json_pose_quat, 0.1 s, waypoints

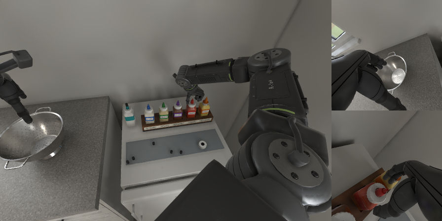R 443 -541 154, 2 10 -99, -23 -97 -10, 54, tips 10 6 104, 21 73 105, 5 74 106, -8 34 51, -18 33 45. L 510 31 447, 0 0 -100, -100 0 0, 81, tips 13 10 103, 18 -89 104, 3 -90 105, -11 -90 102, -24 -88 86. Base. Head -42 47. Camera 114 -55 691, 51 -45 -73, -67 -75 0
{"right": {"position": [0.443, -0.541, 0.154], "rotation": [0.051, -0.992, 0.117, -0.006], "gripper": 0.054, "thumb": [0.010, 0.006, 0.104], "index": [0.021, 0.073, 0.105], "middle": [0.005, 0.074, 0.106], "ring": [-0.008, 0.034, 0.051], "little": [-0.018, 0.033, 0.045]}, "left": {"position": [0.510, 0.031, 0.447], "rotation": [0.000, 0.707, -0.707, -0.002], "gripper": 0.081, "thumb": [0.013, 0.010, 0.103], "index": [0.018, -0.089, 0.104], "middle": [0.003, -0.090, 0.105], "ring": [-0.011, -0.090, 0.102], "little": [-0.024, -0.088, 0.086]}, "base": [0.000, 0.000, 0.000], "head": [-0.728, 0.819]}

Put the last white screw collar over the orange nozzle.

{"right": {"position": [0.414, -0.529, 0.184], "rotation": [0.004, -0.972, -0.234, 0.001], "thumb": [0.011, 0.006, 0.104], "index": [0.020, 0.074, 0.105], "middle": [0.005, 0.073, 0.106], "ring": [-0.008, 0.034, 0.054], "little": [-0.018, 0.033, 0.047]}, "left": {"position": [0.510, 0.031, 0.448], "rotation": [0.000, 0.708, -0.707, -0.001]}, "base": [0.001, 0.000, 0.001], "head": [-0.726, 0.818]}
